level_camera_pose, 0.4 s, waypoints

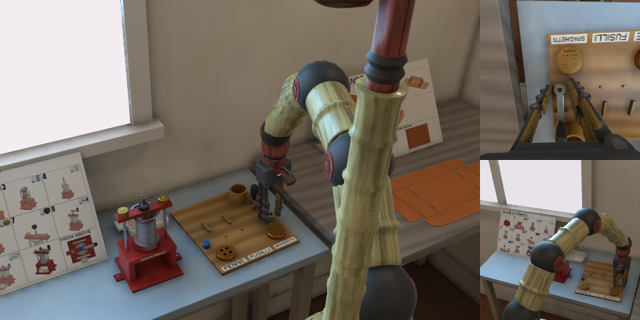R 124 1077 1354, 1 100 -1, -84 0 -55, 38. Camera 1118, 2 55 83, 100 -3 0
R531769588501600499416500445038

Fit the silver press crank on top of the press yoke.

R531770588501600500416500445038
